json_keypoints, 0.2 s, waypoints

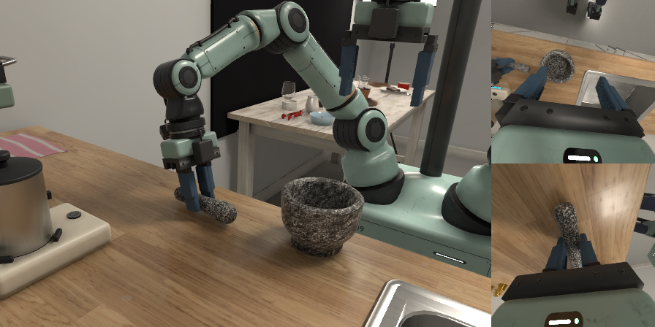R 397 -312 27, 3 25 -97, -99 14 1, 27. L 294 -49 252, 0 0 -100, 0 100 0, 94. Camera 874 101 351, -78 -51 -37, -56 82 4
{"right": {"points": [393.9, -342.4, 143.0, 420.8, -315.4, 26.8, 374.0, -308.8, 27.1]}, "left": {"points": [293.8, -48.5, 371.9, 293.8, 8.5, 251.8, 293.8, -105.5, 251.9]}}

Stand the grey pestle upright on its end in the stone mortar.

{"right": {"points": [395.6, -341.7, 179.3, 414.9, -310.6, 63.6, 379.0, -301.6, 65.9]}, "left": {"points": [293.4, -48.2, 372.0, 293.5, 8.7, 251.9, 293.4, -105.3, 252.0]}}
